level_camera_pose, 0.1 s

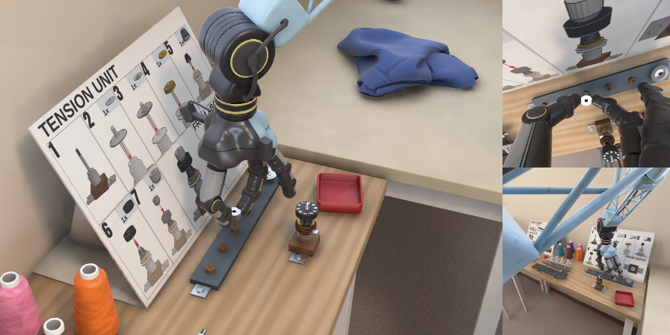R -14 725 913, 0 100 0, 66 0 75, 17, tips 0 -21 176, 30 99 174, 0 19 178, -30 98 175. Camera 778, 1 58 82, 100 -2 0
R497681478500600500566500575017t500500500i500500500m500500500r500500500

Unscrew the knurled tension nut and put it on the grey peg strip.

R497682478500600500566500575002t500504499m500493498
